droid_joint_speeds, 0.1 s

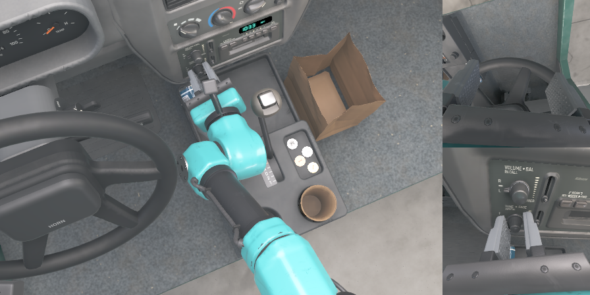R joints -17 65 76 2 -28 144, 882 27 910, 89 37 -27, 44 -86 25, 22. L joints -17 8 116 -21 64 28, 467 251 1132, 0 0 -100, 0 100 0, 94. Camera 571 -5 1829, 18 -1 -98, 1 -100 1

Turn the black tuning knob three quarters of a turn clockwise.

[-0.01, -0.01, -0.02, 0.05, 0.08, -1.70, 0.77, 0.00, 0.00, 0.00, 0.00, 0.00, 0.00, 0.00]
